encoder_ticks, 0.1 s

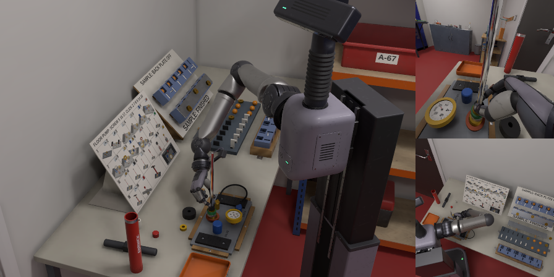R joints 15 89 118 116 -35 -29 -52, 286 -179 83, -36 51 -78, 82 57 -1, 1, tips 13 29 103, 14 48 103, 5 36 58, -8 34 52. Torso joints 828. Base. Camera 662 1024 1126, -25 -81 -53, -96 29 0
2213,3061,3390,3371,1645,1723,1451,1,13,29,103,14,48,103,5,36,58,-8,34,52,828,0,0,2048

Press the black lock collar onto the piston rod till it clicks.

2210,3040,3382,3348,1639,1723,1441,0,13,29,104,13,50,105,5,36,56,-8,34,50,828,0,0,2048
